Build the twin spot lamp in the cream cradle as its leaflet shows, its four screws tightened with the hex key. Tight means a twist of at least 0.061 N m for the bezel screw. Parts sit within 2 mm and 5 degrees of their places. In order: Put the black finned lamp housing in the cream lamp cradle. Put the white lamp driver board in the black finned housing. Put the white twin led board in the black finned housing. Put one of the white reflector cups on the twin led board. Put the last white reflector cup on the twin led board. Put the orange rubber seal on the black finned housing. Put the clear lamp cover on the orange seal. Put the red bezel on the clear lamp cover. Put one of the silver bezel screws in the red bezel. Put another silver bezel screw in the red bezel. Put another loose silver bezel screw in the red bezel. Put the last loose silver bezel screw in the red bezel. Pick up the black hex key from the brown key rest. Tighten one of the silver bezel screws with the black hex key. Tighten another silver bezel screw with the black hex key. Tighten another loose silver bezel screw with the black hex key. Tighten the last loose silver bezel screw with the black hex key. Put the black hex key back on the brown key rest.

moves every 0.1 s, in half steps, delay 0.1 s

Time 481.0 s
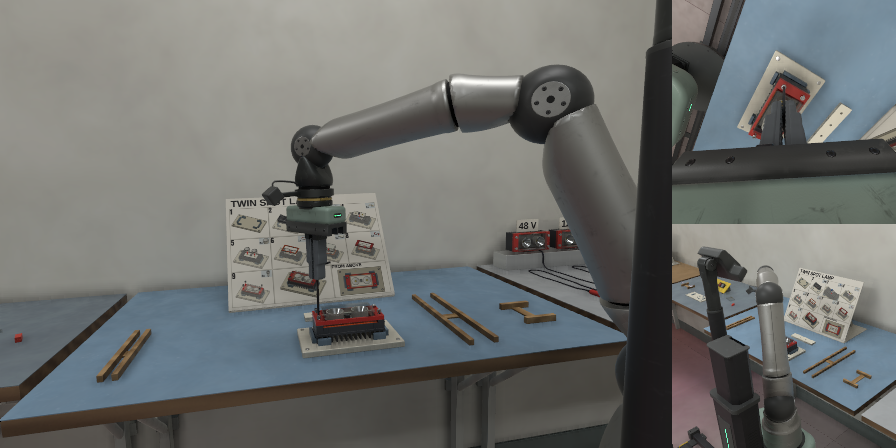C507 R489545421500600500422500562004e570478381

R500500500500394500500
R500500500500392500500
R500500500500392500500
R500500500500392500500
R500500500500394500500
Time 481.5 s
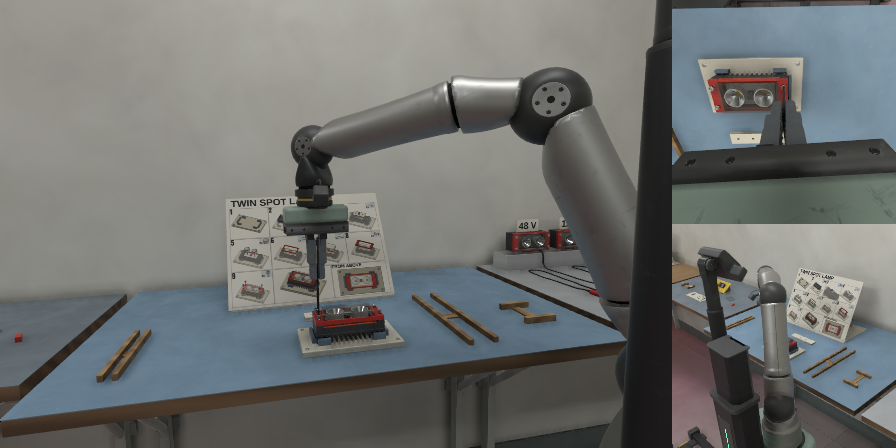C507 R489545421500600500406500465004e571478384

R500500500500392500500
R500500500500392500500
R500500498500392500500
R500500498500392500500
R500500500500394500500
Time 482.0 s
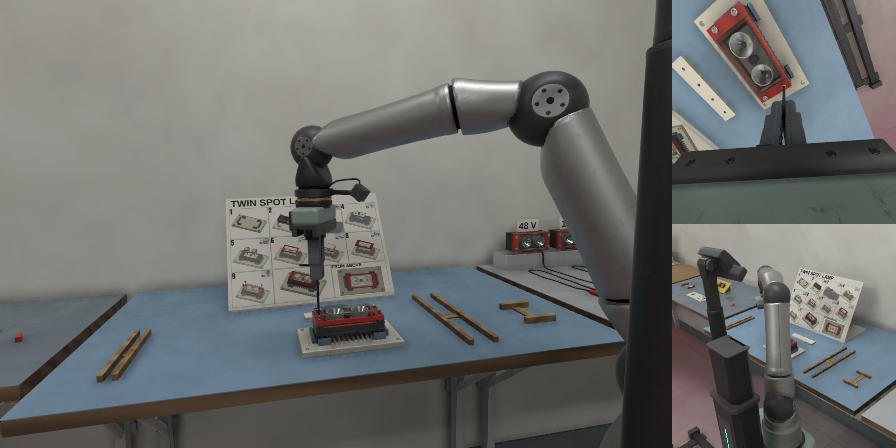C507 R489545421500600499482499402004e572478387

R500500502500392500500e500502504
R500500500500392500500
R500500500500392500500
R500500502500392500500
R498500500500392502500
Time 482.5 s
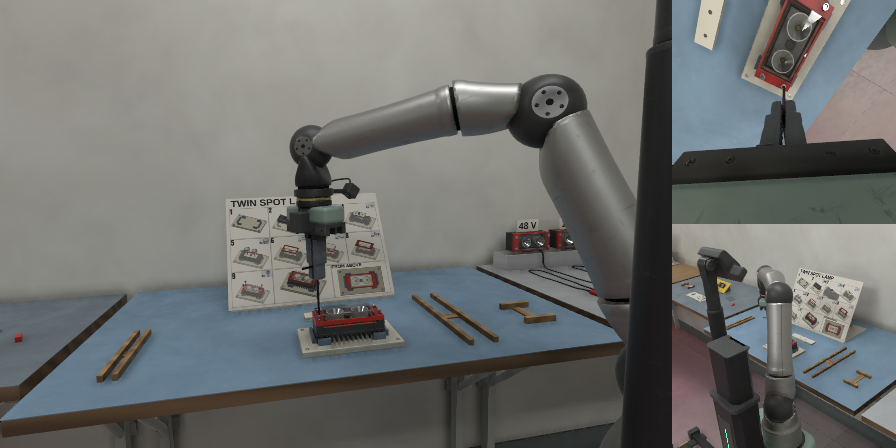C507 R489545421501600500575499434004e573479389

R500500498500394502500
R500500500500394500500
R500500500500392500500
R500500500500392500500
R500500500500400500500
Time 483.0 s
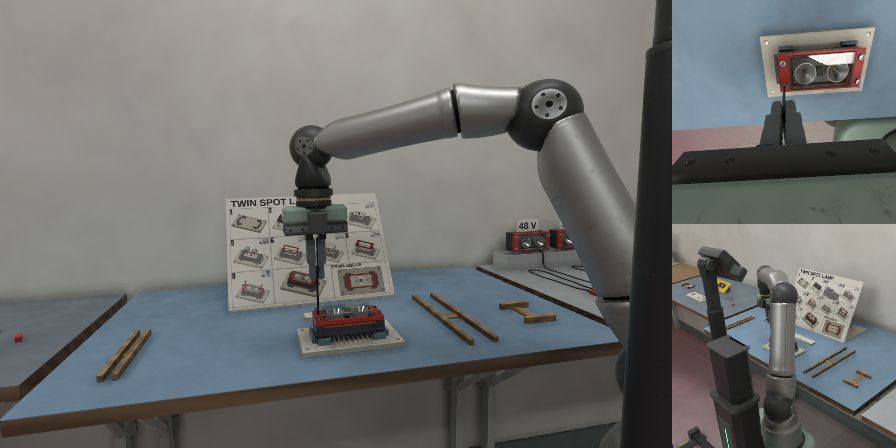C507 R489545421500600500595500530004e574479393

R500506500500438500500
R500512500500478500500
hold
R500504500
hold
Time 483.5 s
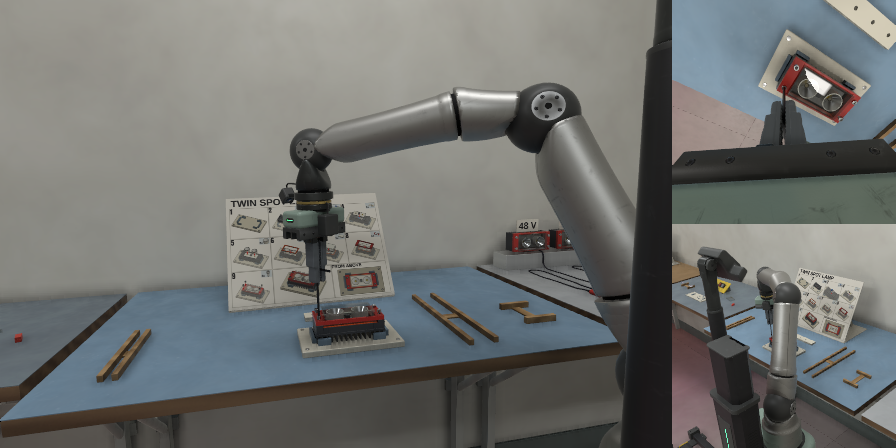C507 R489546421500600500570499571004e575480395

hold
R500502500500546500500
R500502500500592500500
R500502500500608500500
R500502500500608500500
R500502500500608500500
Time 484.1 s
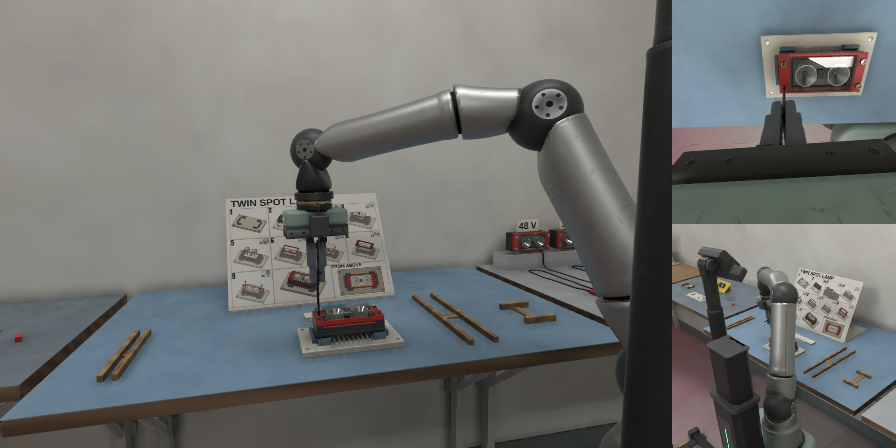C507 R489546421500600500599500514004e574479393

R500502500500608500500
R500502500500608500500
R500502500500608500500
R500502500500608500500
R500502500500608500500
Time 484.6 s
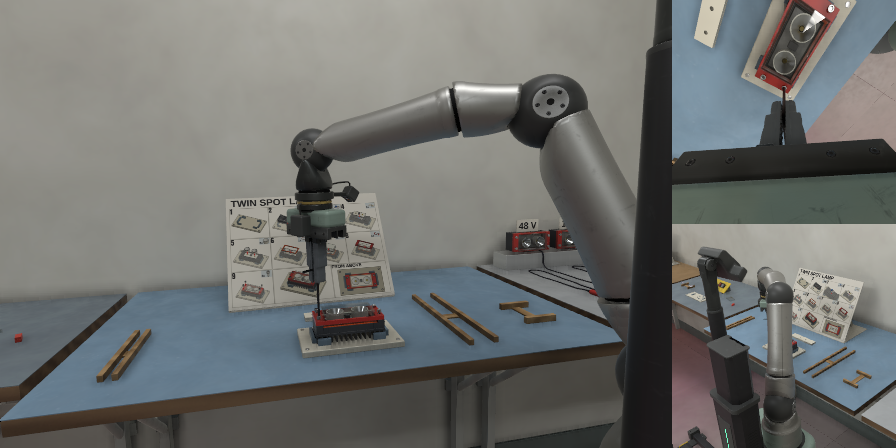C507 R489546421500600500563500422004e573479389

R500502500500608500500
R500502500498608500500
R500502500498608500500
R500502498500606500500
R500502498500608500500
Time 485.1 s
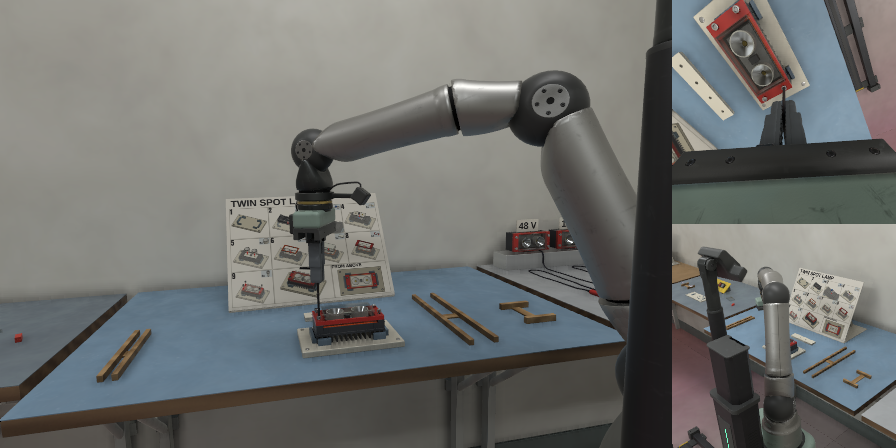C507 R489546421500600500466500406004e572478386

R500502500498608500500
R500502500498608500500
R498502500500608500500
R498502498500608498500
R500502500500608500500
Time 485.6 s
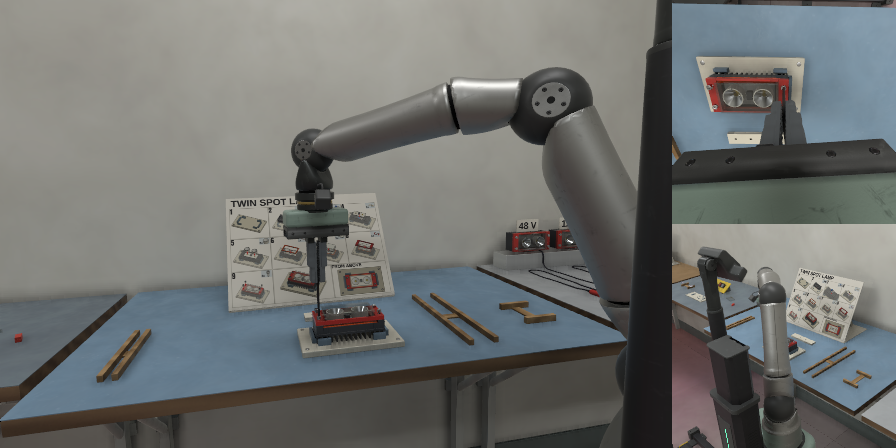C507 R489546421500600500402500482004e571478383

R500502500500608500500
R500504500500606500500
R500504500500608500500
R500502500500608502500
R500502500500608500500
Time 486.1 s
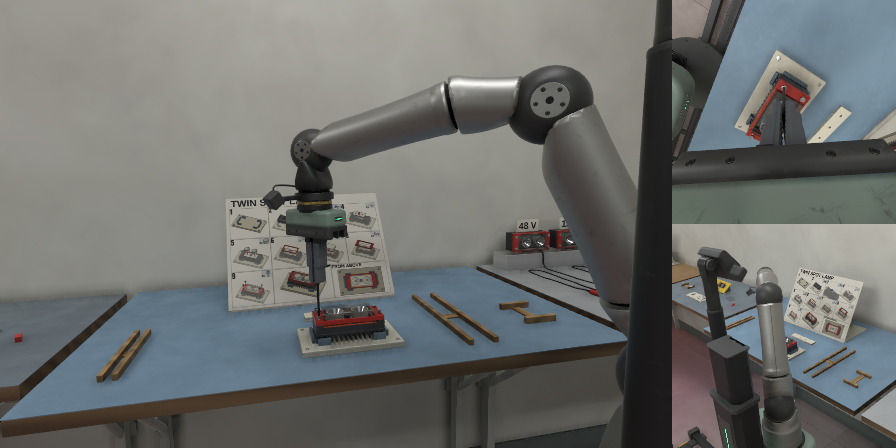C507 R489546421500600500434500575004e569478381

R500502500500600500500
R500496500500562500500
R500490500500514500500
R498490500500456500500
R498494500500412502500
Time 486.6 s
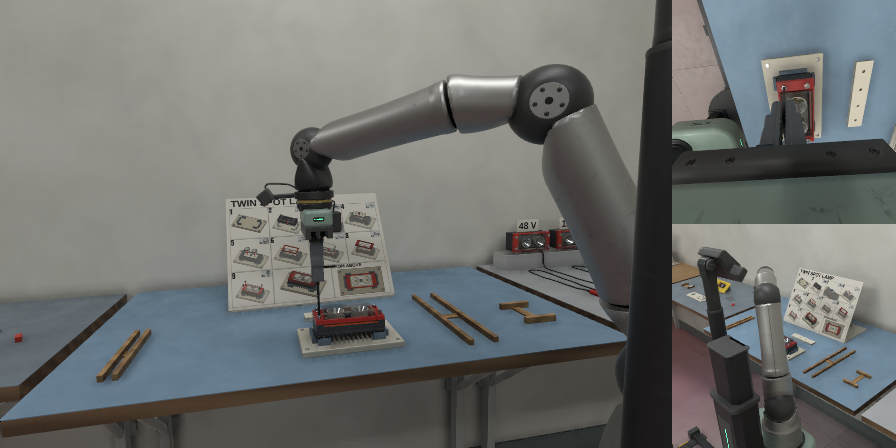C507 R489545421500600500479500598004e568478379

R500498500500396500500
R500500500500394500500
R500500500500392500500
R502500500500392500500
R500500500500392500500
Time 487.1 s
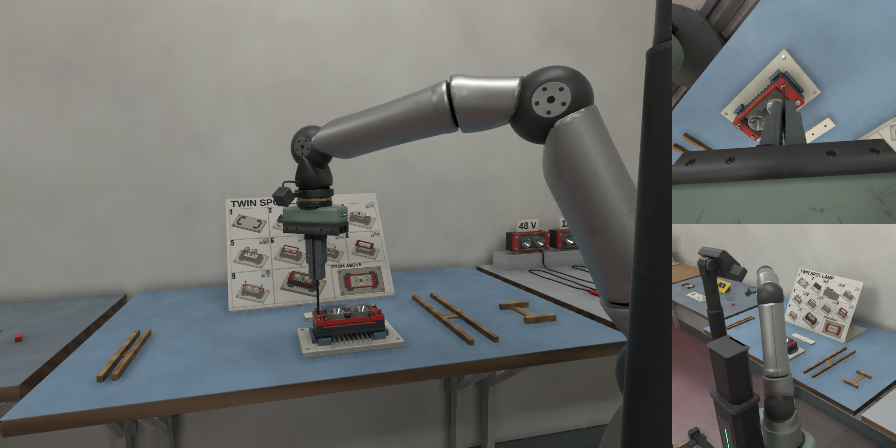C507 R489545421500600500407499536004e570478382

R500500500500392500500
R500500500500392498500
R500500500500394498500
R500500500500394500500
R500500500500392500500
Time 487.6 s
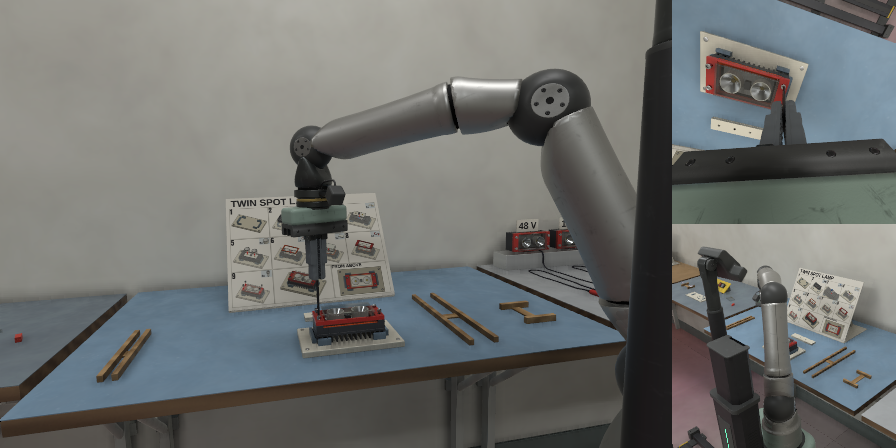C507 R489545421500600500421500439004e571478384

R500500500500392500500
R500500500500392500500
R500500500500392500500
R500500500500392500500e500500504
R500500500500392500500
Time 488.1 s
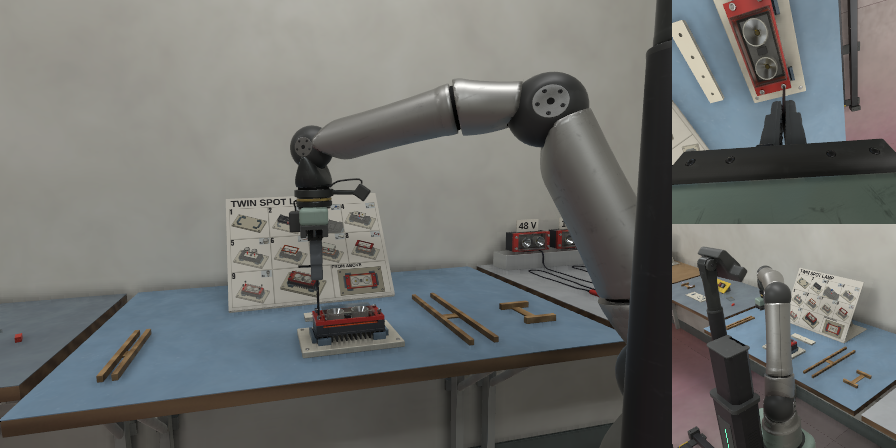C507 R489545421500600500512500401004e572478387

R500500498500394500500
R500500502500394500500
R500500500500392500500
R500500500500392500500
R500500500500392500500
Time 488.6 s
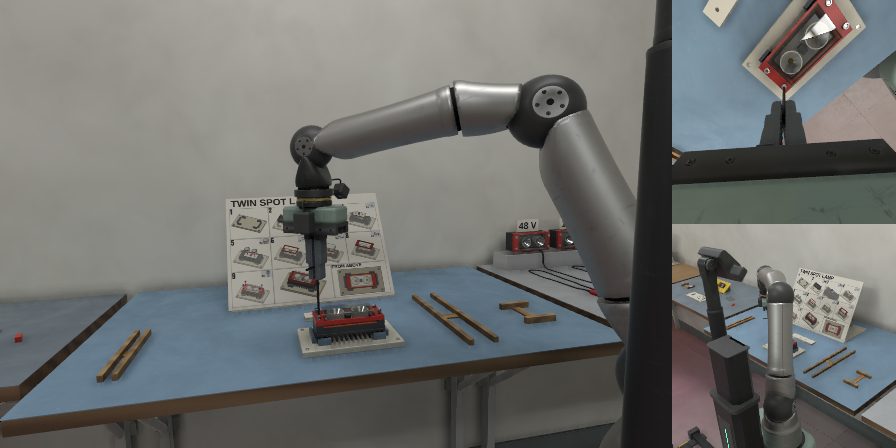C507 R489545421500600500591500459004e573479390

R500500500500392500500
R500500500500392500500
R500500500500392500500
R500502500500400500500
R500508500500438500500
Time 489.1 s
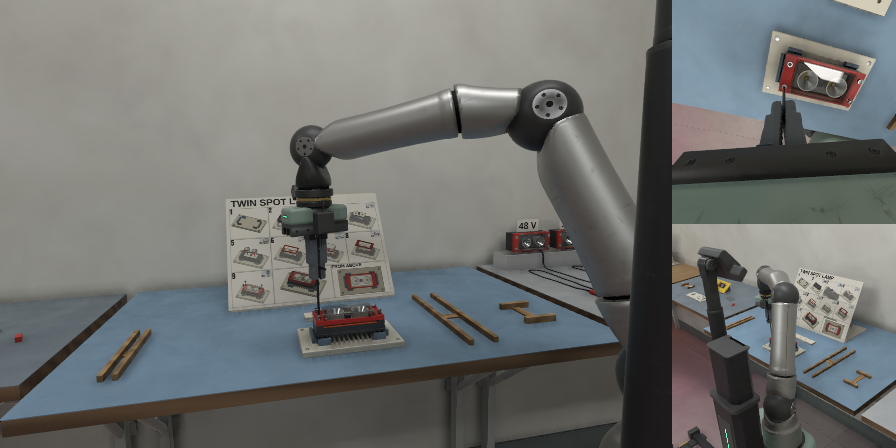C507 R489545421500600500582499557004e574479394

R500512500
hold
hold
R500502500500546500500
R500502500500592500500
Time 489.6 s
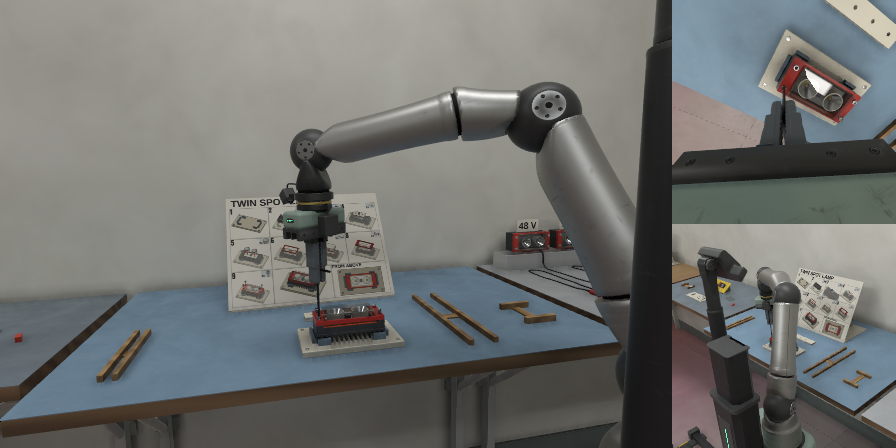C507 R489546421500600500574499567004e575480395

R500502500500608500500
R500502500500608500500
R500502500500606500500
R500502500500606500500
R500502500500608500500
